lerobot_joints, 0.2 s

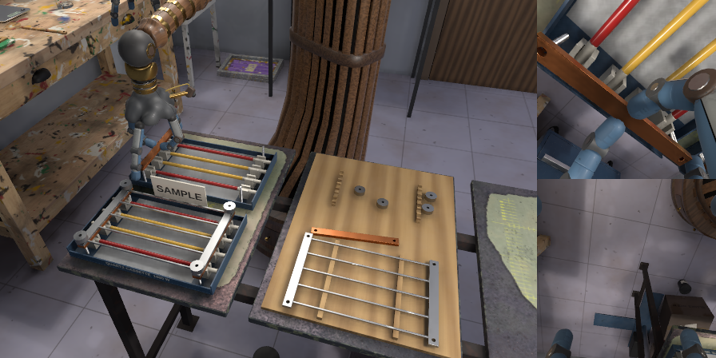R joints 84 65 -101 133 64 -100 -41, 462 -353 236, 0 0 -100, 0 100 0, 195, tips 0 -110 179, 109 0 179, 0 109 179, -109 0 179. L joints -55 57 94 81 -57 -82 -87, 703 127 56, 0 0 -100, -55 84 0, 12, tips 0 15 162, 116 0 177, 0 -16 162, -119 0 176. Torso joints 490. Camera 1049 1027 730, -48 -59 -65, -77 63 -1
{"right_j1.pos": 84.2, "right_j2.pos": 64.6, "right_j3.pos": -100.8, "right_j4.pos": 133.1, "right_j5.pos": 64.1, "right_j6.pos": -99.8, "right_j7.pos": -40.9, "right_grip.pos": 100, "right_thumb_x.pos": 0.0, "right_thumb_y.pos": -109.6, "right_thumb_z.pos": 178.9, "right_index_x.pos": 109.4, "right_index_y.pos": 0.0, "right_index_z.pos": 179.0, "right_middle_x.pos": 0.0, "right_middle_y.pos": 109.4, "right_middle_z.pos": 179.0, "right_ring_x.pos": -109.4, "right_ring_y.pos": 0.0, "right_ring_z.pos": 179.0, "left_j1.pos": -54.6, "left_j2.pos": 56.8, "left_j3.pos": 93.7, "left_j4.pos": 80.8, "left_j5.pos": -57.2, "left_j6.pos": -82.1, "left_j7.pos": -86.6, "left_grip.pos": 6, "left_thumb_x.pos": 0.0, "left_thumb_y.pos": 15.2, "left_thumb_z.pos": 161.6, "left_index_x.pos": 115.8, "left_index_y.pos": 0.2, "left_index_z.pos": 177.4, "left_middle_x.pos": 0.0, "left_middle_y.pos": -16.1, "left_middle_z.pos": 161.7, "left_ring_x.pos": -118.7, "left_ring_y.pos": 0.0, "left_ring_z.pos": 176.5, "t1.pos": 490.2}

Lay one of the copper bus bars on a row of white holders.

{"right_j1.pos": 84.2, "right_j2.pos": 64.6, "right_j3.pos": -100.8, "right_j4.pos": 133.1, "right_j5.pos": 64.1, "right_j6.pos": -99.8, "right_j7.pos": -40.9, "right_grip.pos": 100, "right_thumb_x.pos": 0.0, "right_thumb_y.pos": -109.6, "right_thumb_z.pos": 178.9, "right_index_x.pos": 109.4, "right_index_y.pos": 0.0, "right_index_z.pos": 179.0, "right_middle_x.pos": 0.0, "right_middle_y.pos": 109.4, "right_middle_z.pos": 179.0, "right_ring_x.pos": -109.4, "right_ring_y.pos": 0.0, "right_ring_z.pos": 179.0, "left_j1.pos": -54.5, "left_j2.pos": 56.3, "left_j3.pos": 93.8, "left_j4.pos": 80.2, "left_j5.pos": -56.7, "left_j6.pos": -81.6, "left_j7.pos": -86.3, "left_grip.pos": 0, "left_thumb_x.pos": 0.0, "left_thumb_y.pos": -0.3, "left_thumb_z.pos": 148.3, "left_index_x.pos": 115.7, "left_index_y.pos": 0.2, "left_index_z.pos": 177.4, "left_middle_x.pos": 0.1, "left_middle_y.pos": 8.0, "left_middle_z.pos": 140.7, "left_ring_x.pos": -118.6, "left_ring_y.pos": 0.0, "left_ring_z.pos": 176.5, "t1.pos": 490.2}
